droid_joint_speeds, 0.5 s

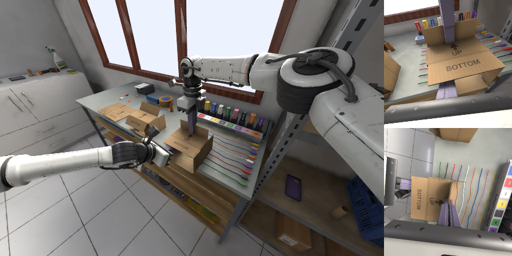R joints 108 1 -120 45 -57 83 -13, 598 -66 123, 0 -1 -100, 76 -65 0, 2. L joints 80 38 -101 105 -139 30 47, 562 2 39, 54 -59 -60, -73 -68 0, 0. Torso joints 316. Base. Head -7 38. Camera 155 -10 478, 78 -9 -61, -12 -99 0

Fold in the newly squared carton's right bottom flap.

[-0.01, 0.00, 0.00, -0.01, 0.00, 0.00, 0.00, 1.00, -0.15, 0.12, 0.12, 0.73, -0.41, 0.52, 0.37, 1.00, 0.002, 0.000, 0.000, 0.000, 0.00, 0.00]
